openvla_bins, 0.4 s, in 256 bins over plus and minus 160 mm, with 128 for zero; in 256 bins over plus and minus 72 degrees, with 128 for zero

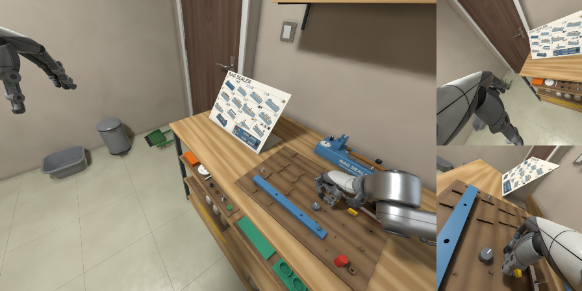R 376 182 617, -1 74 67, -24 -66 71, 4, tips 17 36 122, 18 67 123, 7 47 72, -11 44 64. L -374 -112 373, 0 76 64, -6 64 -76, 104, tips 9 10 133, 25 -112 135, 6 -113 135, -11 -113 131. Base. Camera 569, 0 -76 -65

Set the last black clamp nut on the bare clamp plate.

128 121 122 128 128 128 0 128 128 128 128 128 128 128 129 126 128 128 126 128 128 128 128 128 128 255 128 128 128 128 128 128 128 128 128 128 128 128 128 128 128
